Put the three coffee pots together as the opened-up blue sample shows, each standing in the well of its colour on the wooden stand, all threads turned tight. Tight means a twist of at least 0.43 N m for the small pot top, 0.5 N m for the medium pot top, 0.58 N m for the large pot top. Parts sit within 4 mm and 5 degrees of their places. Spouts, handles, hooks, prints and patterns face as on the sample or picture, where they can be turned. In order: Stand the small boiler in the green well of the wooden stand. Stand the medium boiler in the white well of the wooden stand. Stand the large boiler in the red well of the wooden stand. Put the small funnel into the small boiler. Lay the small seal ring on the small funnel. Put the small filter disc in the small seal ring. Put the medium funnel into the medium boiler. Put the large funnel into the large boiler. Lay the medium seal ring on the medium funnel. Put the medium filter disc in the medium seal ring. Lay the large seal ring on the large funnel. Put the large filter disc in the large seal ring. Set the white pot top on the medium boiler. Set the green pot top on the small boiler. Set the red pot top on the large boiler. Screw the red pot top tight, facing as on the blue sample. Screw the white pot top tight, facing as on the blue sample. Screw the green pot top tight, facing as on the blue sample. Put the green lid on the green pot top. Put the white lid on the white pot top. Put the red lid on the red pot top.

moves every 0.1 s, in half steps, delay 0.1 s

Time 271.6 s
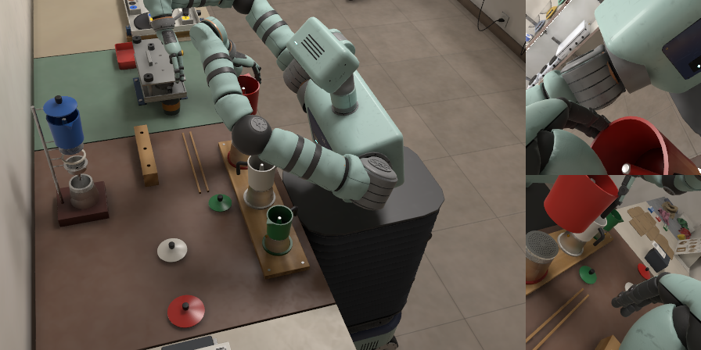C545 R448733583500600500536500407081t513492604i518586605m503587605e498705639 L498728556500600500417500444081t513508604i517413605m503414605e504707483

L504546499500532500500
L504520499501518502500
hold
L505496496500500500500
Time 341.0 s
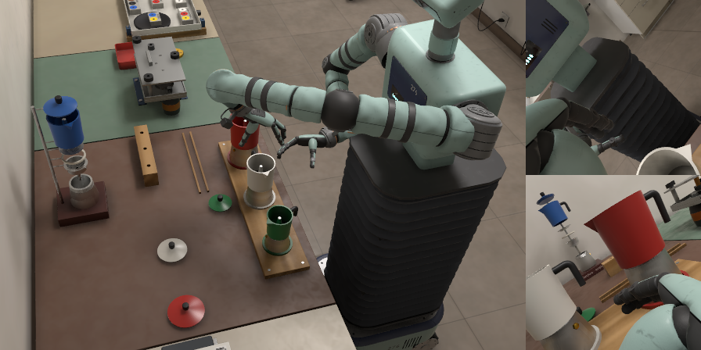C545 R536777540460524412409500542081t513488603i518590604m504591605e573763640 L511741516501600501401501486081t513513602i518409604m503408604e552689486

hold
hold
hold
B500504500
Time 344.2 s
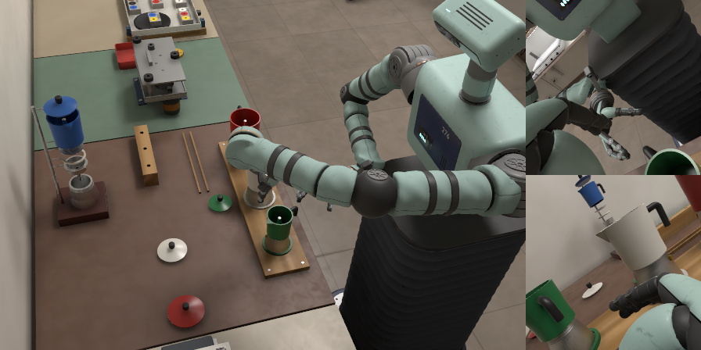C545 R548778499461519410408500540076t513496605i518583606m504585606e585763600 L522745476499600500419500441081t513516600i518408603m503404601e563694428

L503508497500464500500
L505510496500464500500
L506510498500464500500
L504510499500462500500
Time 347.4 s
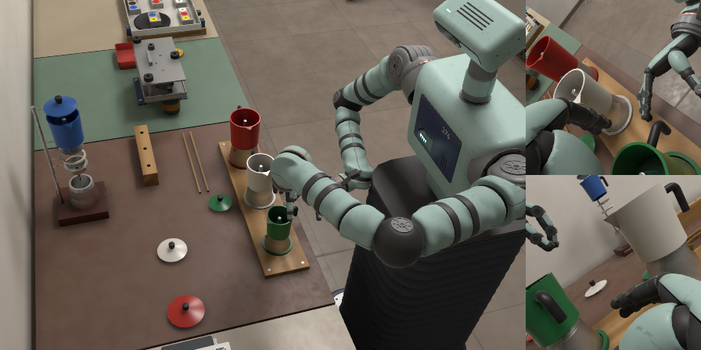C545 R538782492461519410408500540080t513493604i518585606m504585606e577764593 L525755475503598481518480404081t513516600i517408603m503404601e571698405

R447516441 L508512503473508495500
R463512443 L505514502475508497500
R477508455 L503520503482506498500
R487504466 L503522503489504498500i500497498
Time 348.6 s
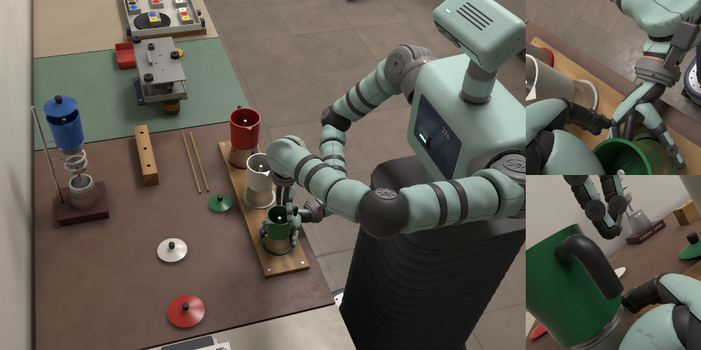C545 R523787475461519410408500540072t513497605i518580607m504582606e568767575 L526761476505590456510456411081t513516600i517408603m503404601e566694417

Rt500503500m500495500
Rt500503500i500508498m500495500
Rt500503500m500495500
Rt500503500m500495500
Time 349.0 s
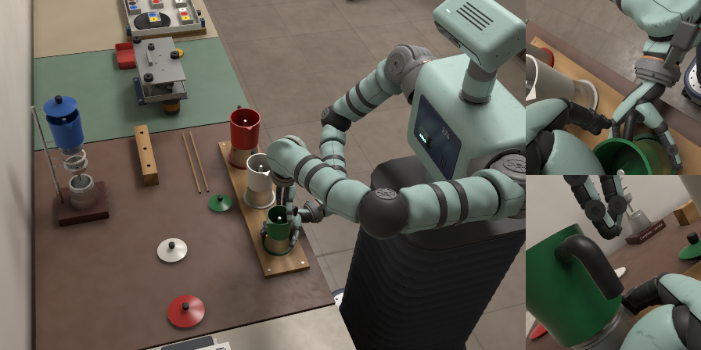C545 R523787475461519410408500540067t513500605i517583606m504576606e568767575 L526761476505590456510456411081t513516600i517408603m503404601e566694417

Rm499500500
Rt500503500
Rm500502500
Rt500503500
hold
Rt500503500 Li500497498
hold
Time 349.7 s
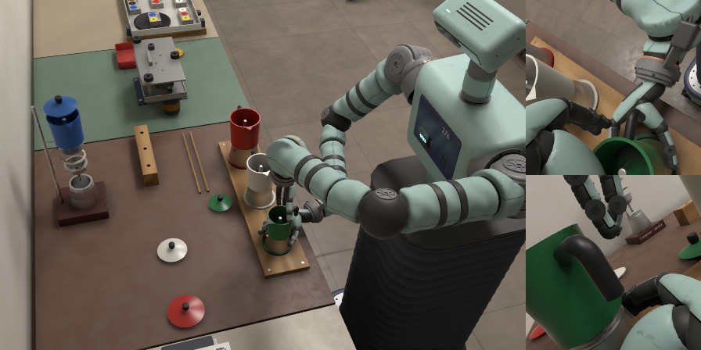C545 R523787475461519410408500540063t513506605i518587605m504576606e568767575 L526761476505590456510456411081t513516600i517408603m503404601e566694417

hold
Rt500502500i500497501m500498500
Rt500515499i500489503m500494499
Rt501529495i500480503m500489498
Rt503537490i499474502m500486498
Rm500484497
Rt503535488i500479498m500479496
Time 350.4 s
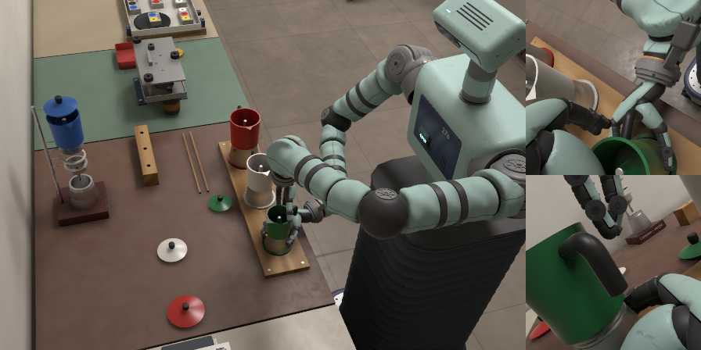C545 R523787474461519410408500540051t513512605i517575608m504576605e568767575 L526761476505590456510456411081t513516600i517408603m503404601e566694417

Rt502535488
hold
R503500501t502536488
R503502501
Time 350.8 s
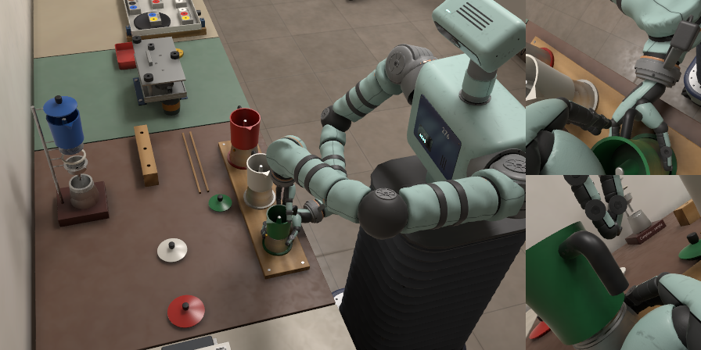C545 R523787475461519410408500540050t514512605i517574607m504575605e568767575 L526761476505590456510456411081t513516600i517408603m503404601e566694417

R502502499
R502504499
R502504499500500500500 Li501497498
Li501497498
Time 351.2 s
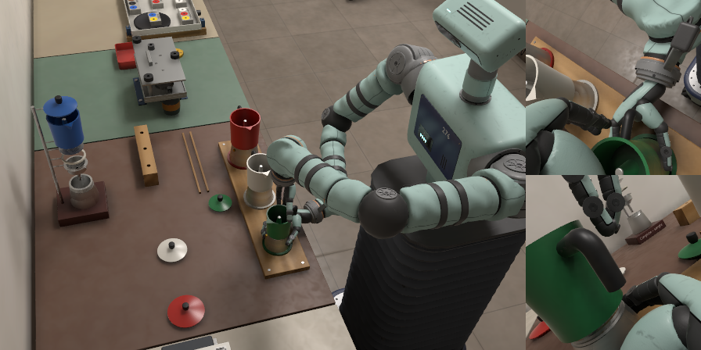C545 R523787475461519410408500540050t515512605i517573607m505575605e568767575 L526761476505590456510456411081t513516600i517408603m503404601e566694417

hold
hold
L516498498
L533498492
Rt499536488i501482499 L547496478
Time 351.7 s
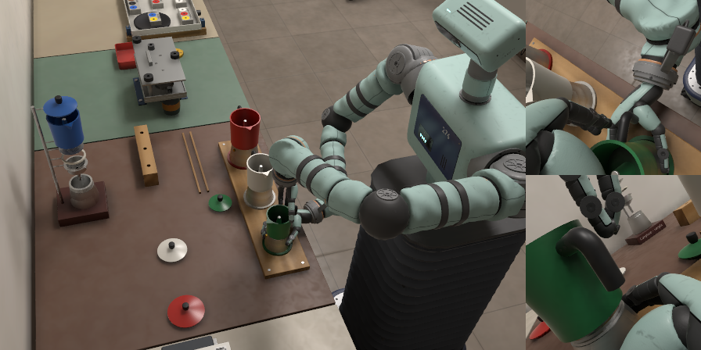C545 R523787475460519410408500540050t515512605i517573607m505575605e568768575 L528762476505590456510456411081t513516600i518408603m503404601e566694416

L552496463
L545498449i501495497
L532500438i501494496
L510500432i500495496
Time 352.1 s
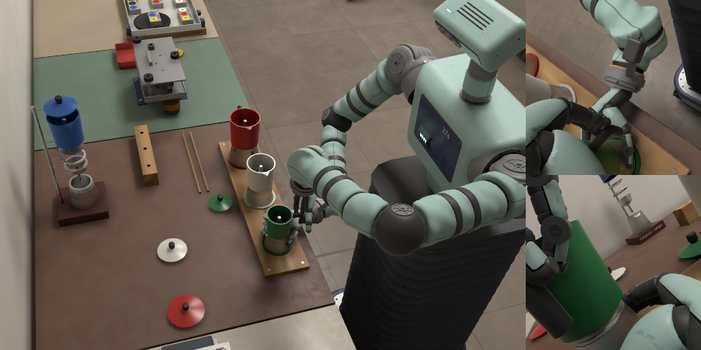C545 R523787475460519410408500540050t515512605i517573607m505575605e568768575 L538761466504590457510456411081t513516600i518406602m503404601e571692406

L491498431i500498497m501502501
L470498439i500499499
L455498451i500501500
L445498468i500501500m500504501
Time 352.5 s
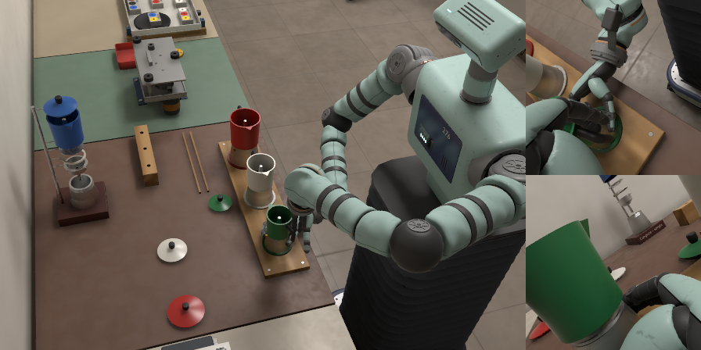C545 R523787474460519410409500540050t515512605i517573607m505575605e568768575 L534762452505590457510456411081t513516600i518404600m504402601e576692397

Rt498536488 L438498483m499504501
L435498499m498503501
L436498512m498502501
L443498530m498501501
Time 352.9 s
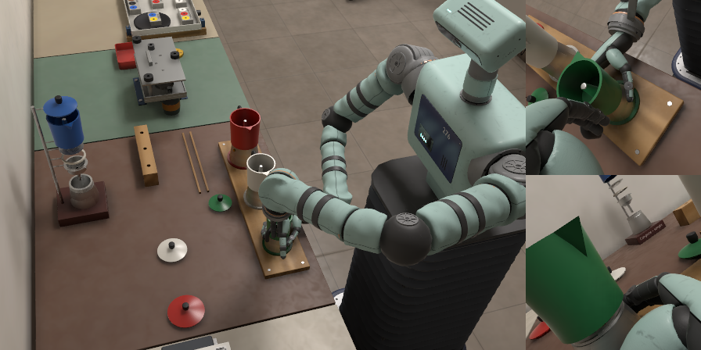C545 R523787474460519410409500540050t515512605i517574607m505575605e568768575 L520762450506590457509456411081t513516600i518405601m505406602e573694402

L451498546
L467498560m498498500
L485498568
L507498568m499496499
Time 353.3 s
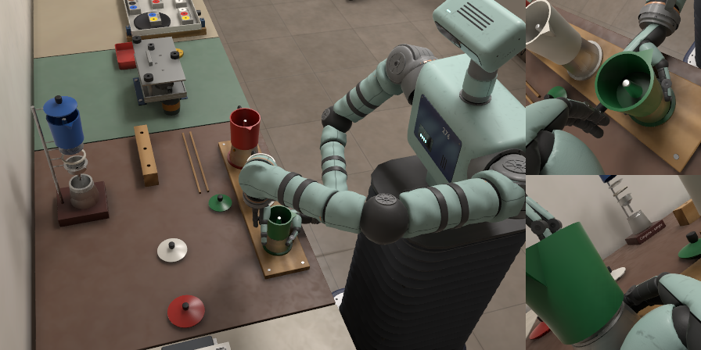C545 R523787474460519410409500540050t515512605i517573607m505575605e568768575 L511762461506590456509456411081t513516600i518406601m503407603e566696415

Rt497536488i501482499 L527498565m500498499
L543498552i500497499m501499499
L555498539
L564498523i501496499
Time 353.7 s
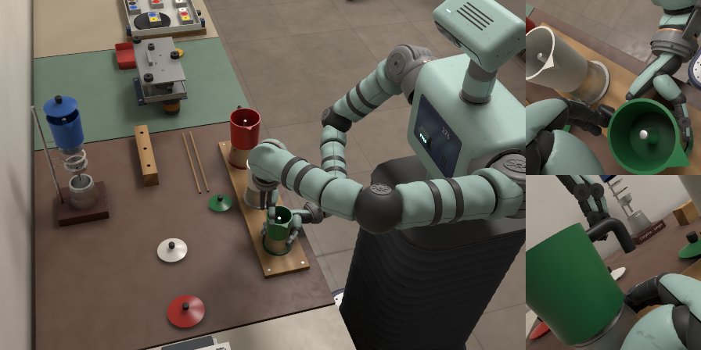C545 R523787474460519410408500540050t515512605i517573607m505575605e568768575 L517762473505590456510456411081t513516600i517406601m503405602e564696421

L567498508
L567498491
L565498475
L555498458
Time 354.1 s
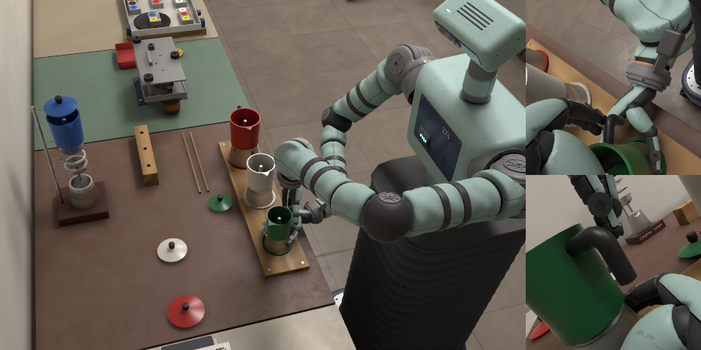C545 R523787474460519410408500540050t515512605i517573607m505575605e568768575 L532762474504590456510456411081t513516600i517402600m503405602e567694414

L541500444i502502501
L522500434i501503501
L504498432i500502501
L484498435
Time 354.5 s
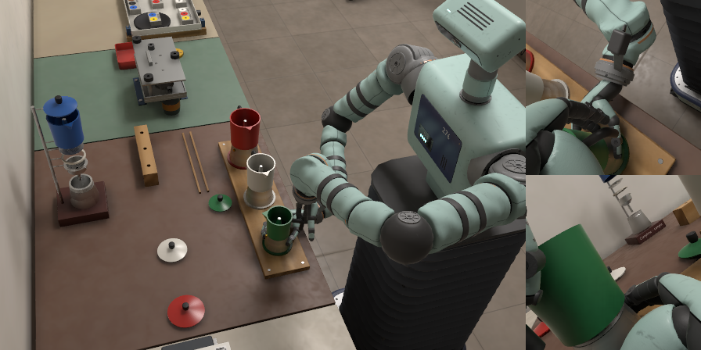C545 R523787474460519410408500540050t515512605i517574607m505575605e568768575 L539762461504590457510456411081t513516600i519404601m503402601e573693402

Rt496536488i502482499 L465498443m500503501
L451498457m500504501
L442498471
L436498488
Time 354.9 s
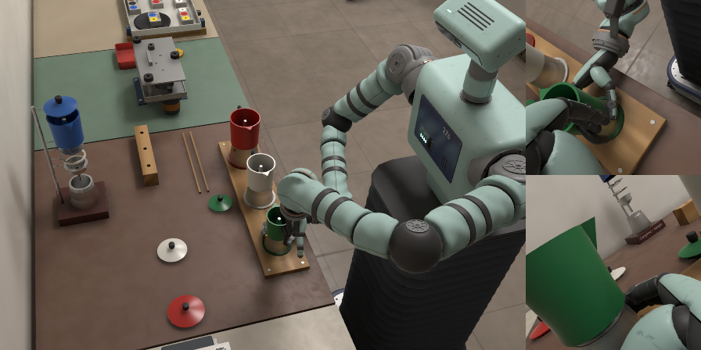C545 R523787474460519410409500540050t514512605i518574607m505575605e568768575 L530763450505590457509456411081t513516600i518404601m504403601e576693397

L434498502m499503501
L439498519m498502501
L445500534
L457500551m498499500
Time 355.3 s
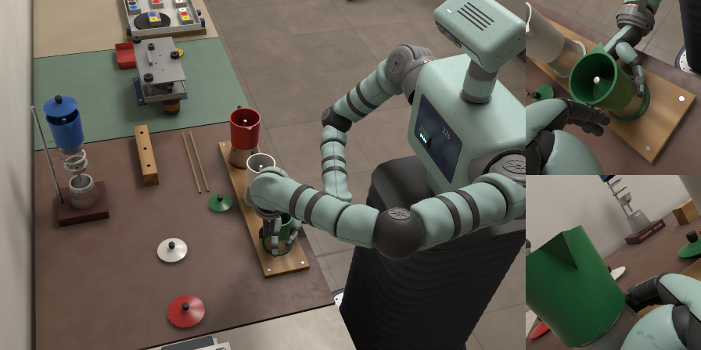C545 R523787474460519410409500540050t514512605i518574607m505576605e568768575 L516763452505590457509456411081t513516600i518405601m504407603e570695406

L473498564m498498500
L492498569m499497500
L513498568m499496499
L534498560i499498499m501498499
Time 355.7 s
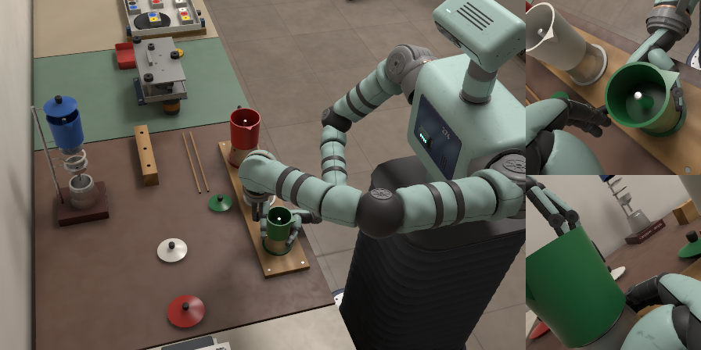C545 R523787474460519410408500540050t514512605i518574607m505575605e568768575 L511763466505590456510456411081t513516600i518407602m502406603e565697419

L549498550
L558498534i500497498
L563498519i501497498
L554498507
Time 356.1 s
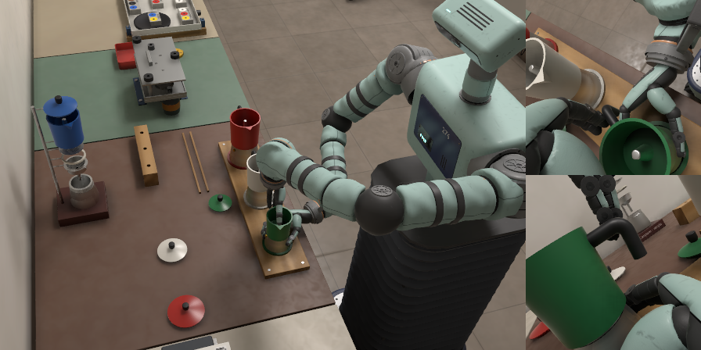C545 R523787474460519410408500540050t514512605i518574607m505575605e568768575 L522763475504590456510456411081t513516600i516406601m503404602e564696420

L540494500t500498502i502502502m500503502
L518480497t500496503i501509505m500505503
L502468499502498499500i501500500m500505503
L495466498511492500500t500495502i500498498m500506501
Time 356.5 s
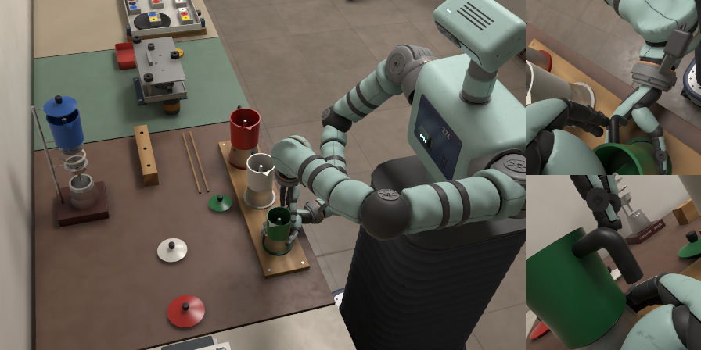C545 R523787474460519410408500540050t514512605i518574607m505575605e568768575 L528760476505590456510456411081t513514602i517407603m503408604e566694416

L494472496520486501500i500498499m500501500
L493478494523482504500t500490503i500510504m500503501
L492484495524482506500t500499500i500506502m500502500
L490496495522482507500t500498501i500505502m500503501
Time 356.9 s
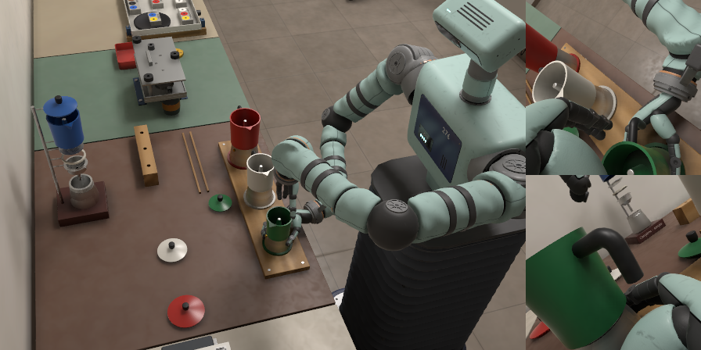C545 R523787474461519410408500540050t514512605i518574607m505575605e568768575 L527755475507595470521470407081t513507604i517413605m503411605e569694410

L489508494522482507500t500486502i500509502m500507500
L491510493522482507500t500501500i500498499m500501500
L493510494523482509500t500503500m500499500
L493510494523482509500
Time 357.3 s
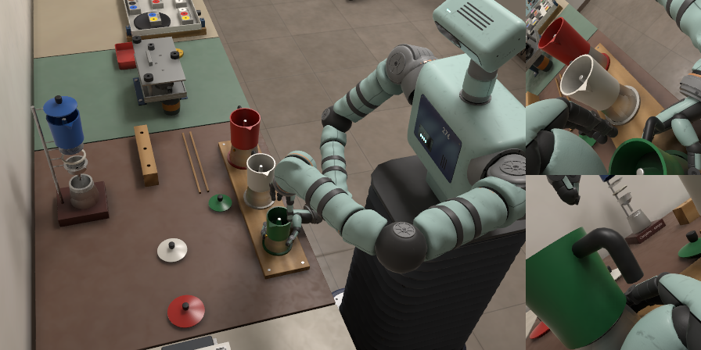C545 R523787474461519410408500540050t514512605i518574607m505575605e568768575 L524757475505599488535487407073t513503605i517418606m504416605e572700402

L496506495521484509500
L499504496511490506500
hold
L501498502
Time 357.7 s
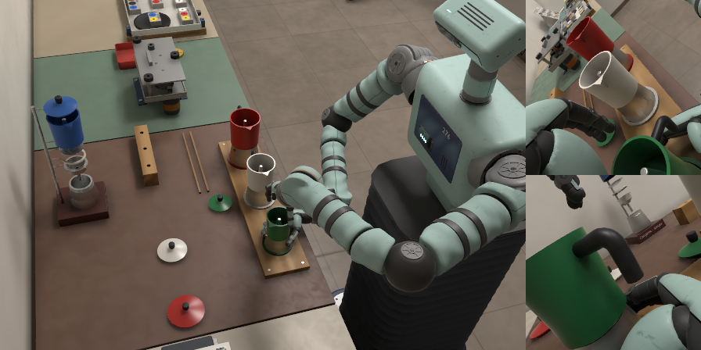C545 R523787474461519410408500540050t514512605i518574607m505576605e568768575 L523759474500600500545500410081t513508604i517414605m503414606e576706396

hold
hold
hold
L501510502
L501524502
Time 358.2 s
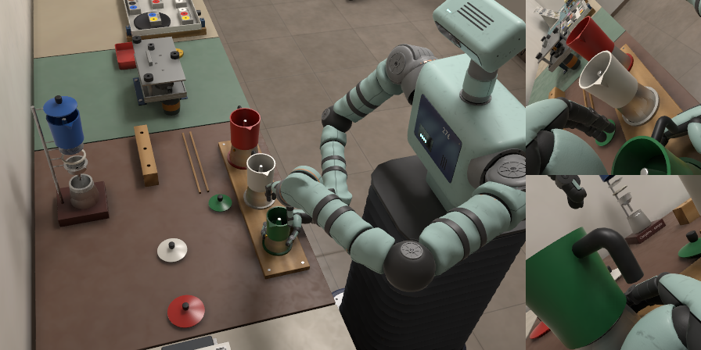C545 R523787474461519410408500540050t514512605i518574607m505576605e568768575 L523759474500600500545500410081t513508604i517414605m503414606e576706396

L501528502
L501524504t500496501i500505501m500502500
L501518504t500494501i500507501m500504500
L503510501t500494500
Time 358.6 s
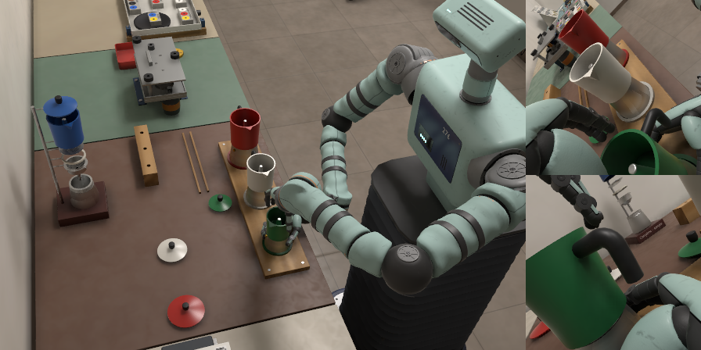C545 R523787474461519410408500540050t514512605i518574607m505575605e568768575 L523765475500600499544499410080t513507604i517415605m503414606e576710397

L502504499i500504500m500504500
L502502499t500497500i500503500m500504500
Lt500496500i500503500m500504500
L500500500t500495500i500503500m500504500
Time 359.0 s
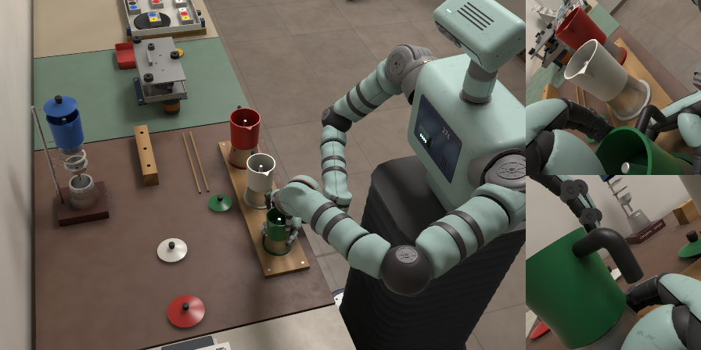C545 R523787474461519410408500540050t514512605i518574607m505576605e568768575 L523767475500600499544499410068t513501605i517422606m504419606e576711397

Li501500500m500505500
Lt500496500i500498500m500505500
L502498499t500501500m500505500
Lt500499500m500500499
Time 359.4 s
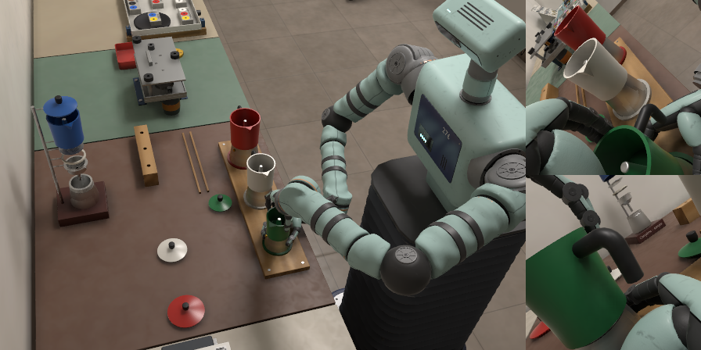C545 R523787474461519410408500540050t514512605i518574607m505576605e568768575 L523767475500600499544499410061t513497605i518422606m504424606e576711398

Lt500484499i500510500m500505499
Lt501469496i500520500m500510499
L502496499500504500500t503459491i500526497m500515498
L503496501502518499500t503461491
L501496502502534499500t503460489i499527496m500517497
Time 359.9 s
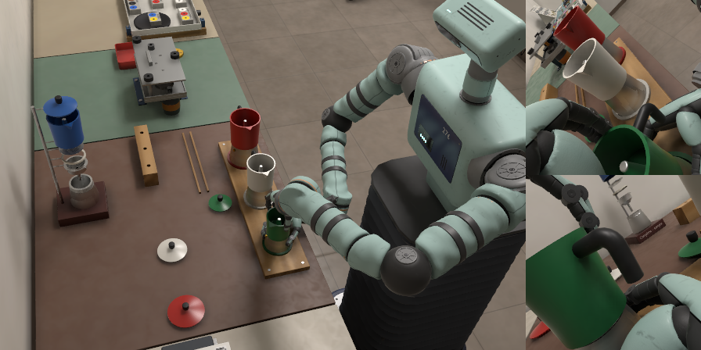C545 R523787474461519410408500540050t514512605i518574607m505576605e568768575 L523767475500600499543499410057t513494605i518424606m503425605e576711397

L501496502501542502500t502460489
L501498502501544502500
L503496501500544500500
Rt495536488i502482499m498479496 L503496501500544500500
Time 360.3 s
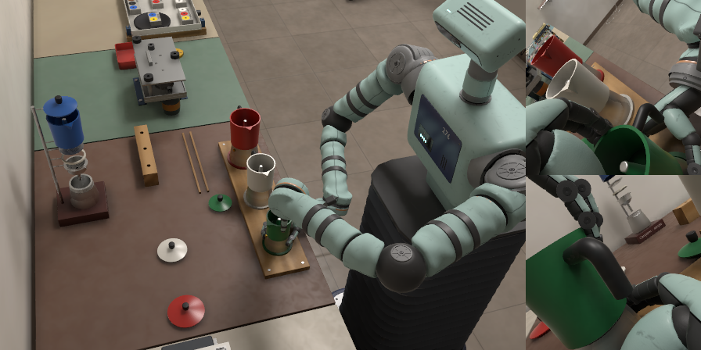C545 R523787474461519410408500540050t514512605i518574607m505575605e568768575 L523767475500600500516500401056t514494605i518425606m502426605e574712401

L501498502500544500500
L503496501500542500500
L503496501501530502500
L502498499501520502500t499460489m502515498
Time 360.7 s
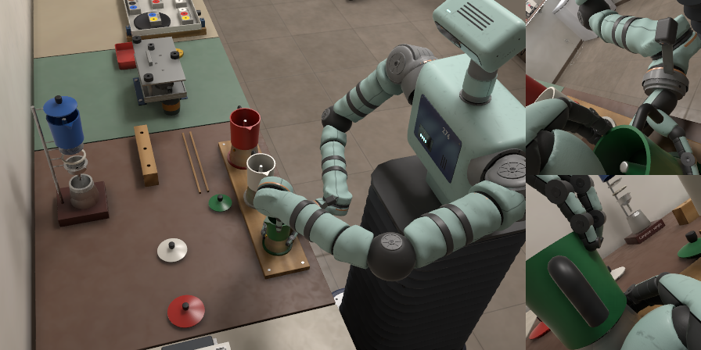C545 R523787474460519410409500540051t514512605i519574607m505575605e568768575 L523767475500600500483500401056t515494605i517425606m502426605e571712407

L502496499500516500500
L502496499500516500500
L502498499500516500500
L503498501500516500500
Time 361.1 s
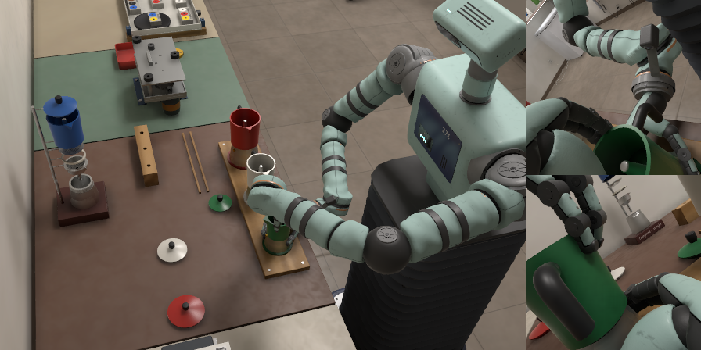C545 R523787474460519410409500541051t514512605i519575607m504575605e568768575 L523767475500600500470500405056t516494605i517425606m503426605e569711409

L502496499500526500500t497460489
L502496499500538500500
L503498501500532500500
L503496501500522500500
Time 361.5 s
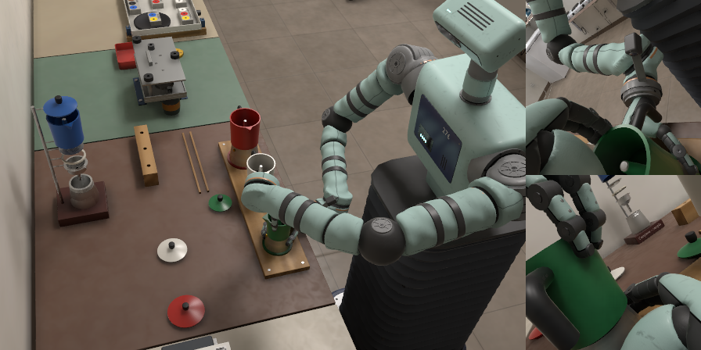C545 R523787474460519410409500541051t514512605i520575607m504575605e568768575 L523767475500600500452500412056t516494605i517425606m502426605e567710415

L502496499500518500500
L502496499500516500500t494460489m503515497
L504496499500516500500
L502496499500518500500
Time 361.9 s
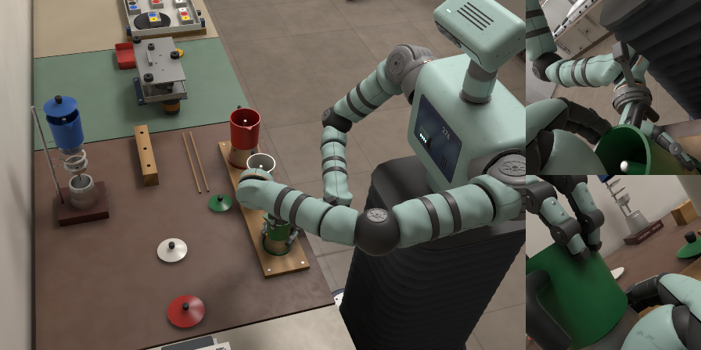C545 R523787474459519411409500541051t514512605i520575607m504575605e569768575 L523767475500600500442500419055t517494605i517425606m502426605e565709418

L502498499500518500500t492460489
L502498499500518500500
L502496499500518500500
L502496499500518500500t491460489
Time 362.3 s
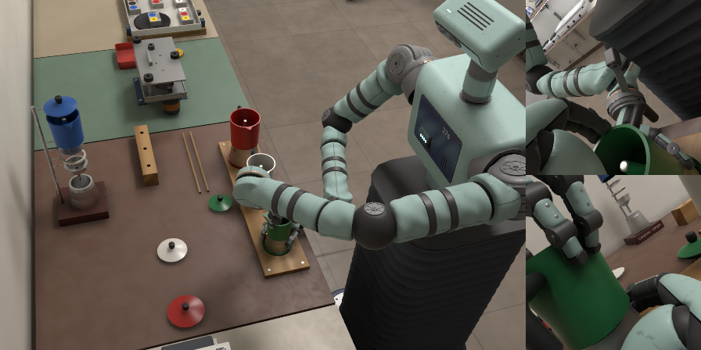C545 R523787474459519411409500541051t514512605i522575607m503575605e568768574 L523767475500600500433500426055t517493605i517425606m503426605e564708422

L502498499500518500500
L502496499500518500500t491460489
R501498502500500500500 L503498501500500500500
hold
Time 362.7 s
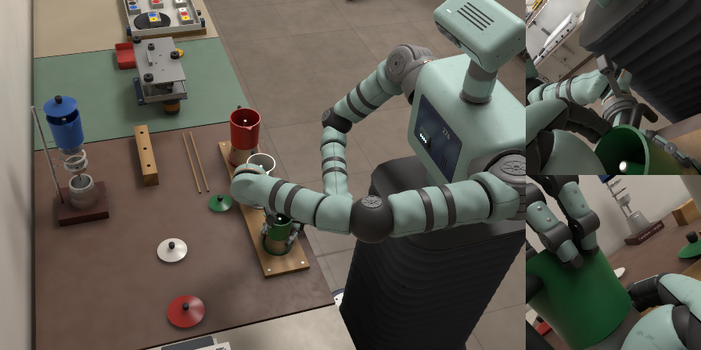C545 R523787474459519411409500542050t514512605i522575607m503575605e568768574 L523767475500600500425500433055t517493605i517425606m503425605e563707425

Rt499534489i495484499
hold
R503504507
Rt501532490i496488499m501482496
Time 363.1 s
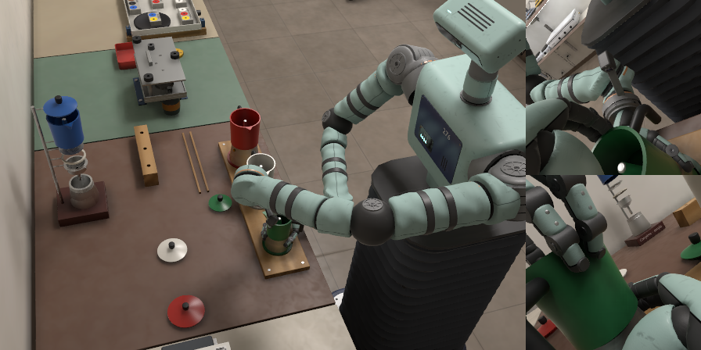C545 R522786473459518411409500542045t511514604i523570607m502573605e568768573 L523767475500600500428500430056t512493604i518425606m504425605e564708424

R504502509t500516497i498494500m501491499 L501498504500500500500
R504500509t500499500i501500500m500500501 L501498504500494500500
R504498509i500501500m500501500 L501498504500492500500
R505496509t499499500i500501501m500502500
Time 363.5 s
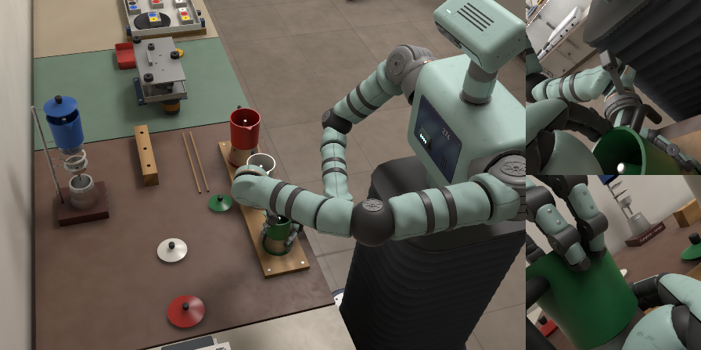C545 R522786473459518411409500542047t512513604i523571606m503574606e568768574 L523767475500600500430500428056t510493604i518426606m504424605e564708423

R505496509t499500500i500501501 Lt502461490i499525497m501518497
Rt499499500i500501501m500502500 L503498501
R505496509t499489499i498509499m500508499 Lt508462491
R511494517t500480499i496518496m500516499
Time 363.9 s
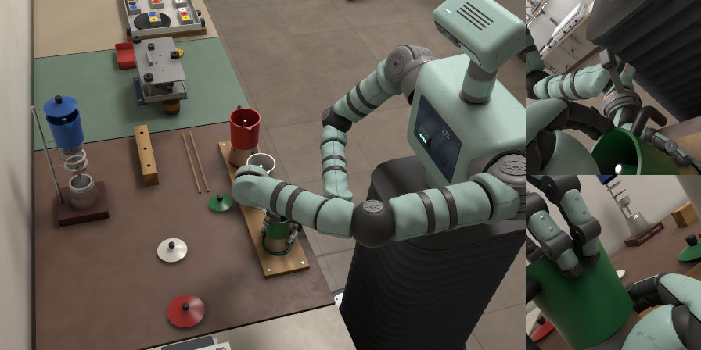C545 R523786475459519411409500542055t512509605i523576607m503577606e568768575 L523767475500600500431500427055t504493604i520426606m506424605e564708422

R518492531i495520493m501512500 Lt510462491i497524497m499519497
R523488545t501491499i496510496m501505500
R538484554t501500500i498500500m501498500 Lt510461490i496524497m498518497
R559478559i499495503m500495500
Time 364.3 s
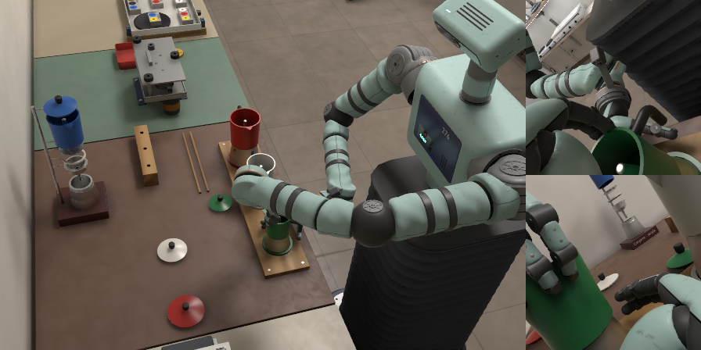C545 R526785481459519411409500541081t512491604i519595602m503590605e571767582 L523767475500600500431500428056t507493604i520426606m506424605e564708422

R571474556i500494503
R572474549i500495502
R563478540i500496501
R550480530i500497501
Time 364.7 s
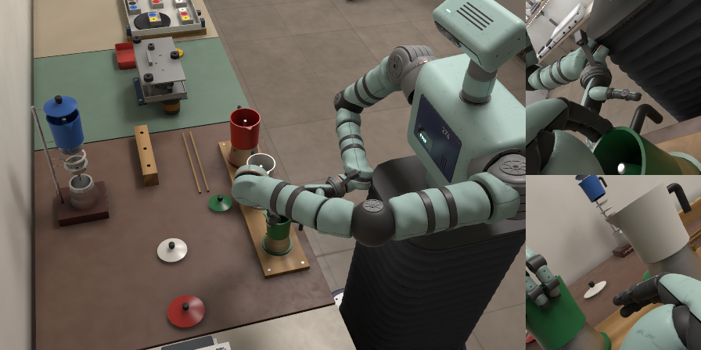C545 R540780494459519411409500541081t512493604i518588605m503586605e581765595 L523767475500600500431500428056t511494604i518426606m504425605e564708422

R532488518
R513494506 Lt505460489
hold
hold
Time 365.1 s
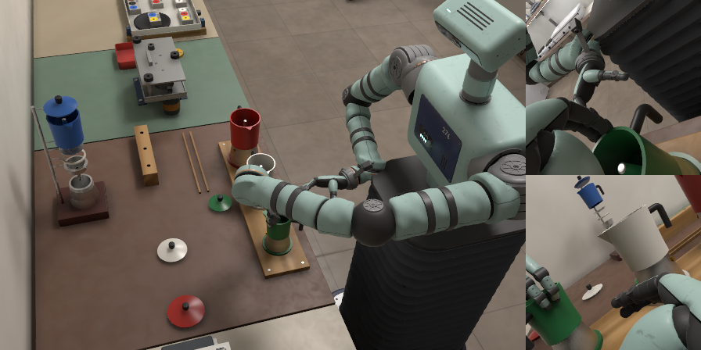C545 R548777498459519411409500541080t513493604i518586605m503586605e586764599 L523767475500600500431500428056t512494605i518426606m504425605e564708423

R502498499 L502498499500498500500
L502498499500482500500
L502498499500464500500
L502500499501446502500
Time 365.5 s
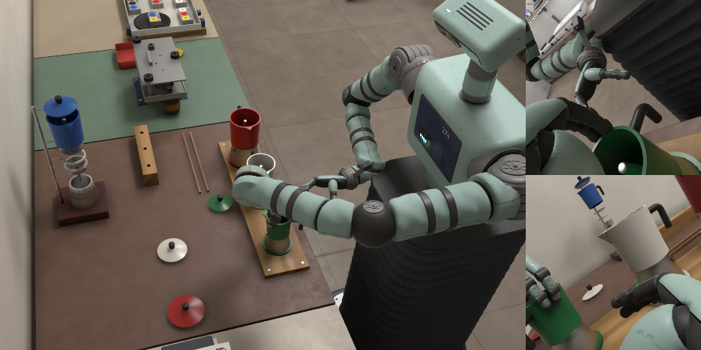C545 R547777498459519411409500541080t513493604i518585605m503586605e586764599 L523767475500600500435500424056t513494605i518425606m504425605e564708421

L504500499501432502500
L504500499500424500500
L500498500502424499500
L500498500503426501500
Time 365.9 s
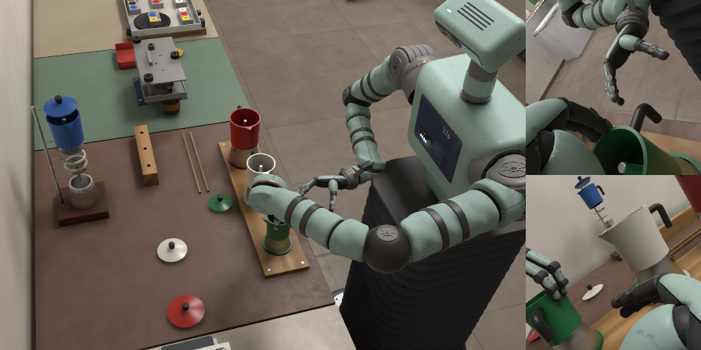C545 R548777498459519411409500541080t513493604i518585605m503586605e586764599 L523767475500600499478499402056t513494605i518425606m504425605e570711408

L502498499500424500500
L502498499500424500500
L502498499502428499500e515492477
L504500505502442499500e515536488
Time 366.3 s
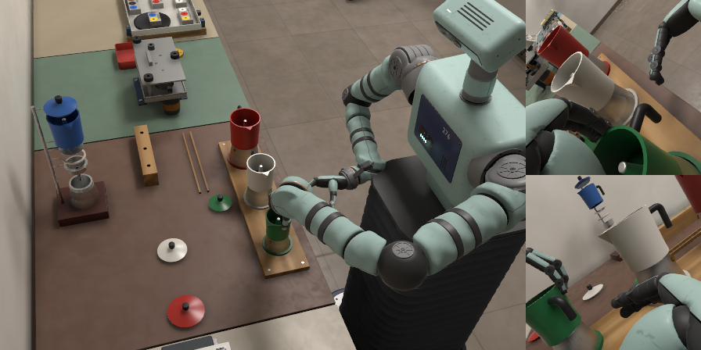C545 R548777498459519411409500541080t513493604i518585605m503586605e586764599 L523767475499600499535499406056t514494605i518425606m504425605e575709399

L503498503500456500500e526608501
L499498496501472502500e524602506
hold
L502498499500498500500
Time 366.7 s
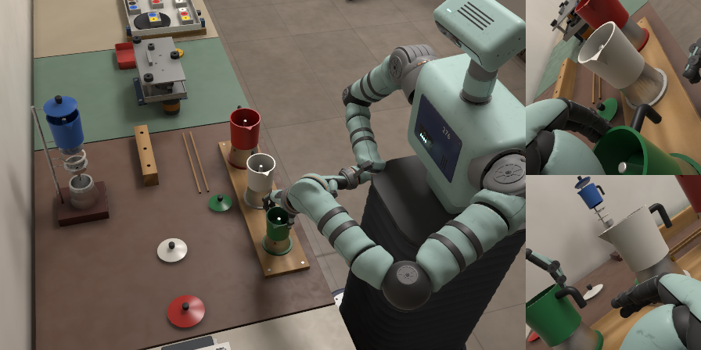C545 R547777498459519411409500541080t513493604i518585605m503586605e586764599 L523767475500600500564500423056t514494605i517426606m504425605e580724397

hold
Lt502466493i499522498m501514498
Lt500485499i499509500m500506500e501510504
L502496499t500501500i500499500m500499500
